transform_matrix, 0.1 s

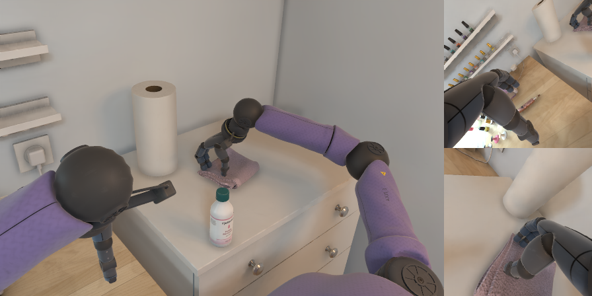R 728 -289 31, -8 -2 -100, 98 20 -9, 43, tips 17 11 106, 26 70 107, 7 70 107. L 457 150 224, 0 -1 -100, -100 0 0, 83, tips 17 11 104, 26 -92 107, 7 -92 107. Camera 54 277 628, 64 -56 -52, -64 -77 4
right matrix: -0.202 0.976 -0.085 0.728 0.979 0.200 -0.022 -0.289 -0.004 -0.087 -0.996 0.031; gripper: 0.043; thumb: 0.017 0.011 0.106; index: 0.026 0.070 0.107; middle: 0.007 0.070 0.107
left matrix: 0.000 -1.000 0.000 0.457 -1.000 0.000 -0.006 0.150 0.006 0.000 -1.000 0.224; gripper: 0.083; thumb: 0.017 0.011 0.104; index: 0.026 -0.092 0.107; middle: 0.007 -0.092 0.107

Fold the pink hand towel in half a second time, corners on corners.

right matrix: -0.202 0.976 -0.087 0.730 0.979 0.201 -0.022 -0.290 -0.004 -0.089 -0.996 0.043; gripper: 0.047; thumb: 0.017 0.008 0.106; index: 0.026 0.074 0.107; middle: 0.007 0.074 0.107
left matrix: 0.000 -1.000 -0.001 0.458 -1.000 0.000 -0.006 0.150 0.006 0.001 -1.000 0.224
